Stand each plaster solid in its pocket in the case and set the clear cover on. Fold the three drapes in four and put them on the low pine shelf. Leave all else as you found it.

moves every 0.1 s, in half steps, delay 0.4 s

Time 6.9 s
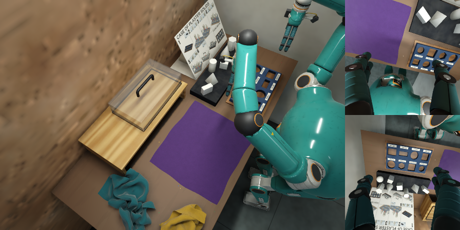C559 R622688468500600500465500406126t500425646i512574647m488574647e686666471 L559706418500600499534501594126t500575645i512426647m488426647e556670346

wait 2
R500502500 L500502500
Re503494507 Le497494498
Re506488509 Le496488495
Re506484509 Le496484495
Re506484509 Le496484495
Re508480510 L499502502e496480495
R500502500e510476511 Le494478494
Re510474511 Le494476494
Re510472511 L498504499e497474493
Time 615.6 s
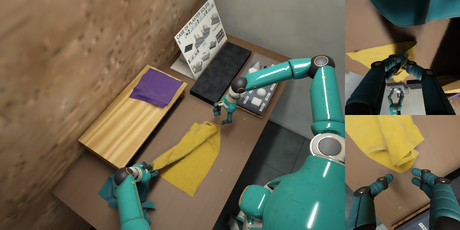C559 R551756402480597489463503593040t500471645i512527646m488528646e631670405 L468760333533586538432493573000t500506646i512499646m488496648e480679249

R488492500498534489500
R488494500499534491500
R488496500498536494500
R487496499500536496500
R487498499500534496500
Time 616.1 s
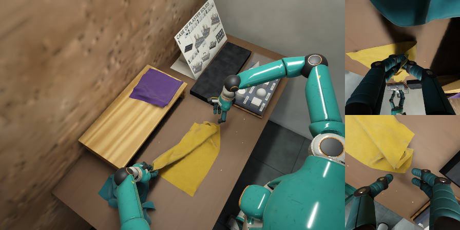C559 R548752402489599491495509599040t500471645i512527646m488528646e625669405 L468760333533586538432493573000t500506646i512499646m488496648e480679249

R487500499500534496500
R486500500500536496500
R486500500498536494500e477494498
R487500501500536493500
R486500500501536494500
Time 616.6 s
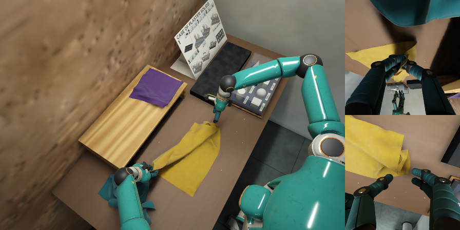C559 R544751402491599493529509595040t500471645i512527646m488528646e620669405 L468760333533586538432493573000t500506646i512499646m488496648e480679249

R486502500500536496500
R486500500500534496500
R486500500500534496500
R486502500500536496500
R486504500500536496500
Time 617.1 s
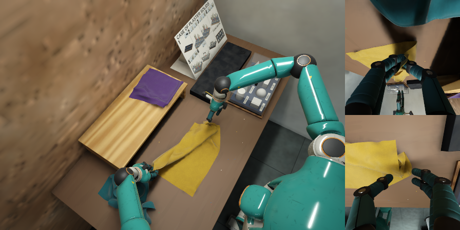C559 R541751402495600496560506579040t500471645i512527646m488528646e614668405 L468760332533586538432494573000t500506646i512499646m488496648e481679249

R486504500500536496500
R486504500501536497500
R486506500502536499500
R484506501502536499500
R484506501499536498500
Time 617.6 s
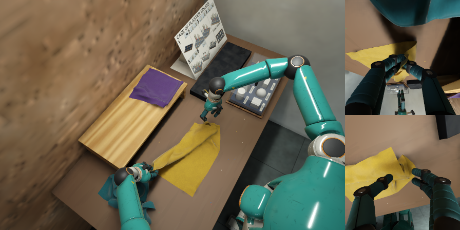C559 R537752402498600497584504554040t500471645i512527646m488528646e609669405 L468760333533586538432493573000t500506646i512499646m488496648e480679249

R486506500499534498500e482498497
R486508500502534499500e482496497
R486508500502536499500e483500496 Le500492504
R486506500500536500500
R484506501500536500500
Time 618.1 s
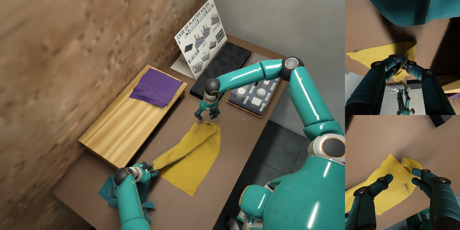C559 R532753402499600498597502522040t500471645i512527646m488528646e604670404 L468760333533586538432493573000t500506646i512499646m488496648e480679249

R486510500499536498500
R486508500499536498500
R486508500502536499500
R486508500502532499500
R490504499500524500500
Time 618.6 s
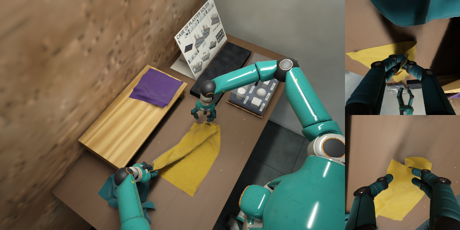C559 R528755402499600499599501488040t500471645i512527646m488528646e599671403 L468760332533586538432493573000t500506646i512499646m488496648e480678250

R496502500500514500500
R497502499500506500500
hold
hold
hold
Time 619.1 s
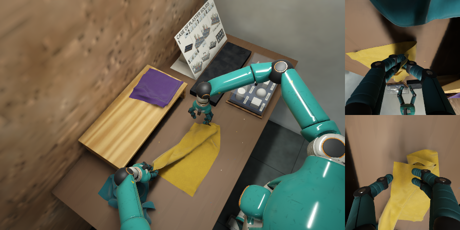C559 R525757402500600500592500460040t500471645i512527646m488528646e595672402 L468760332533586538432493573000t500506646i512499646m488496648e480678250

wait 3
R500504500499506498500t500502500i500499500m500499500
R499508498499516498500t500506499i500496499m500496499
R497512495499524498500t500502500i500499500m500499500
R497514495500530500500t500505499i500496500m500496500
R497516495500532500500t500498501i500501501m500501501
